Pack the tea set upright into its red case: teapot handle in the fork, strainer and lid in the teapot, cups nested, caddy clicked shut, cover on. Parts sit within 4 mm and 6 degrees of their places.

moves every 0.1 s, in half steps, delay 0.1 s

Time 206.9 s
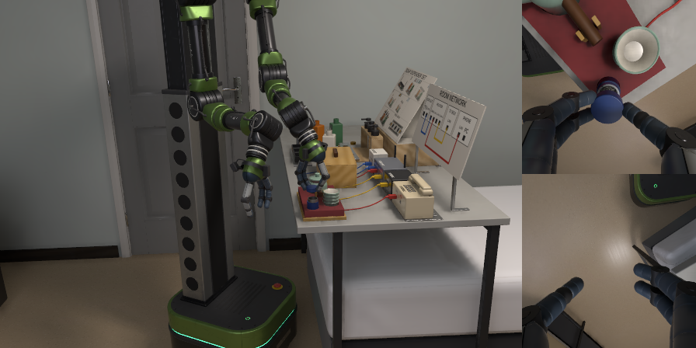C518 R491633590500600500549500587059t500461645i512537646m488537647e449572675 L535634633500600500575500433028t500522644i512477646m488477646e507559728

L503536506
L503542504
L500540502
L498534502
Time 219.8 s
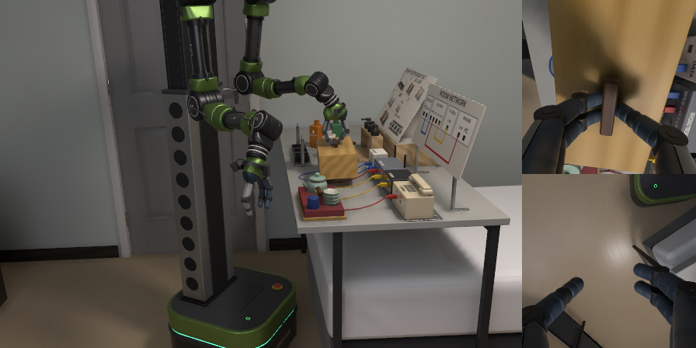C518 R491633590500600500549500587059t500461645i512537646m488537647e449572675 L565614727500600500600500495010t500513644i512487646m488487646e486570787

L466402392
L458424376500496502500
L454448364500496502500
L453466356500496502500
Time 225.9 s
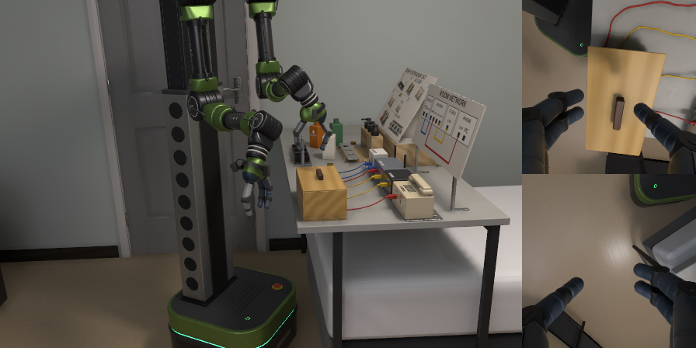C518 R491633590500600500549500587059t500461645i512537646m488537647e449572675 L536609675494600499600506503059t500539646i512462646m488463647e503570757

hold
hold
hold
hold
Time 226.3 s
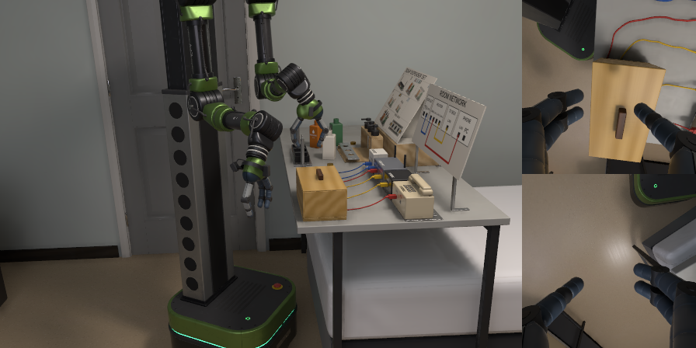C518 R491633590500600500549500587059t500461645i512537646m488537647e449572675 L536609677494600500600506503059t500539645i512462646m488463647e502570759

hold
hold
hold
hold
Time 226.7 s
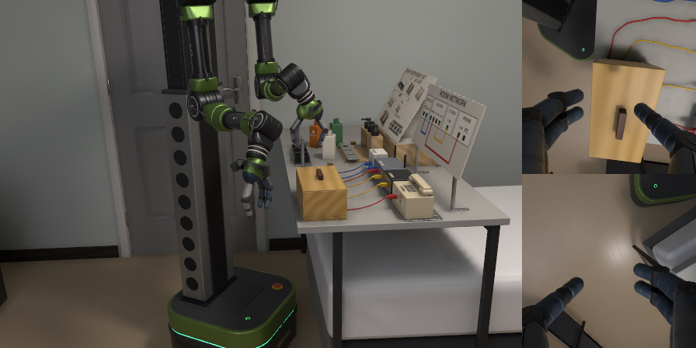C518 R491633590500600500549500587059t500461645i512537646m488537647e449572675 L536609677494600500600506503059t500539645i512462646m488463647e502570759

hold
hold
hold
hold
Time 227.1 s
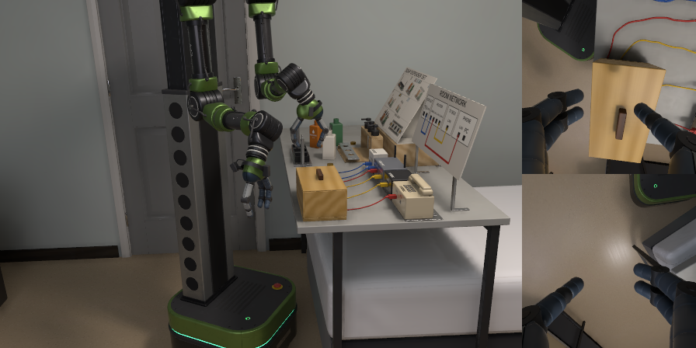C518 R491633590500600500549500587059t500461645i512537646m488537647e449572675 L536609677494600500600506503059t500539645i512462646m488463647e502570759

hold
hold
hold
hold
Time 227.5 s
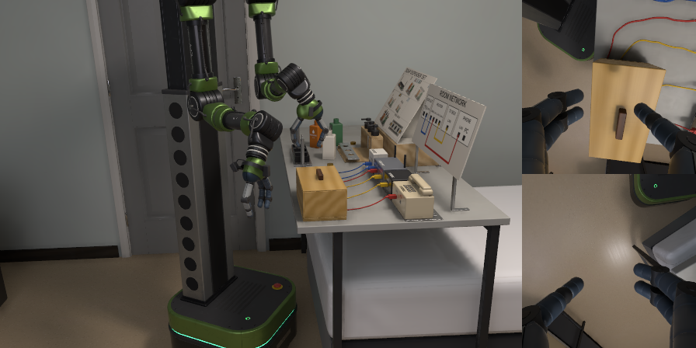C518 R491633590500600500549500587059t500461645i512537646m488537647e449572675 L536609677494600500600506503059t500539645i512462646m488463647e502570759

done
